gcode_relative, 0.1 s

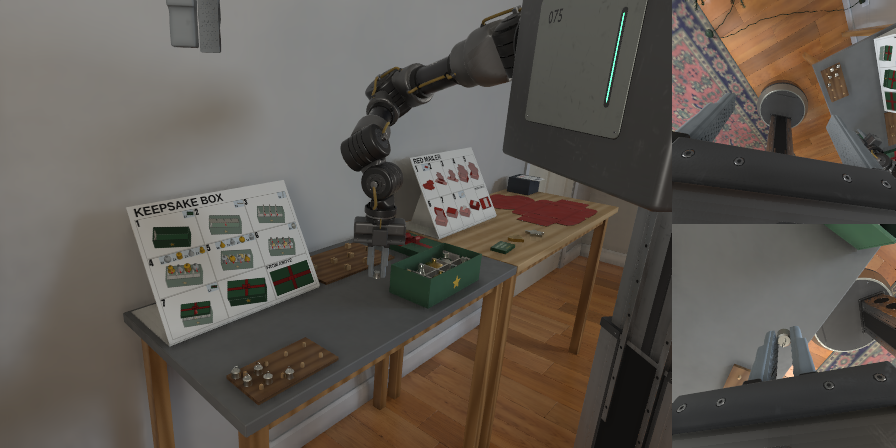R 298 -366 122, 0 0 -100, -99 15 0, 16. L 570 118 573, 1 0 -100, 0 -100 0, 110. Base. Camera 484 586 546, -9 -95 -31, -100 9 3

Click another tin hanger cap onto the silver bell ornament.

T1 G91 G1 X-20.6 Y-14.6 Z-1.1 A0.0 B0.0 C1.5 S0.2
